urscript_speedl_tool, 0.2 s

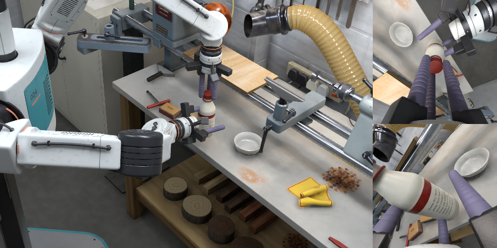R 122 1075 1361, 73 25 63, 65 0 -76, 81. L 102 962 1360, 0 100 0, -95 0 -32, 32. Camera 1182, 2 63 78, 100 -3 0

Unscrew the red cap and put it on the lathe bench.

speedl(in_tool([0.000, 0.000, 0.000, 0.00, 0.00, 0.00]), a=5) # right
rq_move(89) # right
speedl(in_tool([0.001, -0.001, -0.009, -0.01, -0.01, -1.29]), a=5) # left
rq_move(206) # left
